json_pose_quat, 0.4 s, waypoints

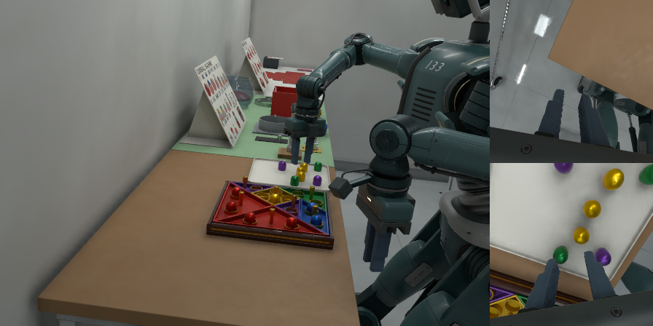R 363 -241 77, 0 1 -100, -82 -58 -1, 33. L 244 395 121, 0 -1 -100, 24 -97 0, 20. Base. Camera 401 1148 517, 8 -94 -32, -99 -11 8
{"right": {"position": [0.363, -0.241, 0.077], "rotation": [0.004, -0.888, 0.461, 0.001], "gripper": 0.033}, "left": {"position": [0.244, 0.395, 0.121], "rotation": [0.002, 0.993, 0.120, -0.002], "gripper": 0.020}, "base": [0.000, 0.000, 0.000]}

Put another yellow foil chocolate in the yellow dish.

{"right": {"position": [0.357, -0.264, 0.054], "rotation": [-0.002, -0.884, 0.467, 0.001]}}
